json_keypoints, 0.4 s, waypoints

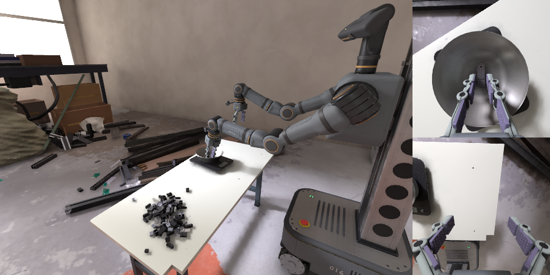R 641 -217 169, 0 0 -100, 0 -100 0, 106. L 682 77 45, 26 -16 -95, -50 -87 0, 23. Camera 113 950 553, 53 -77 -35, -83 -56 -2
{"right": {"points": [640.9, -217.0, 289.0, 640.7, -154.1, 168.9, 640.7, -280.0, 169.0]}, "left": {"points": [650.3, 95.6, 159.5, 671.5, 58.2, 45.4, 692.7, 95.2, 45.2]}}

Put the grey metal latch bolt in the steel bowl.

{"right": {"points": [640.8, -216.8, 288.9, 640.7, -153.9, 168.9, 640.7, -279.9, 169.0]}, "left": {"points": [651.0, 95.4, 167.2, 670.8, 55.6, 53.1, 694.8, 97.6, 52.9]}}
